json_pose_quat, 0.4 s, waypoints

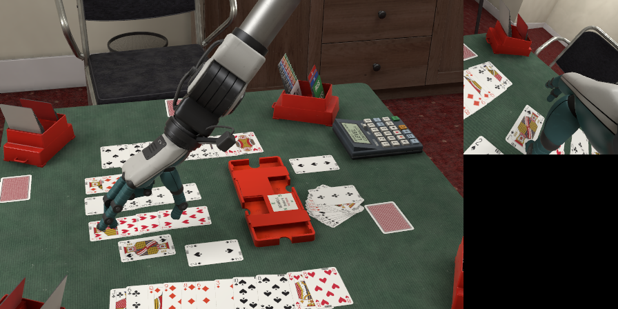R 1047 40 62, 3 0 -100, 99 15 3, 95, tips 14 5 122, 23 126 113, 4 105 125, -10 40 66. Camera 1094 1007 735, -16 -85 -50, -98 19 0
{"arm": {"position": [1.047, 0.040, 0.062], "rotation": [0.012, 0.651, 0.759, 0.011], "gripper": 0.095, "thumb": [0.014, 0.005, 0.122], "index": [0.023, 0.126, 0.113], "middle": [0.004, 0.105, 0.125], "ring": [-0.010, 0.040, 0.066]}}

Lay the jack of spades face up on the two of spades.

{"arm": {"position": [1.046, 0.040, 0.005], "rotation": [0.012, 0.642, 0.766, 0.012], "ring": [-0.010, 0.040, 0.067]}}
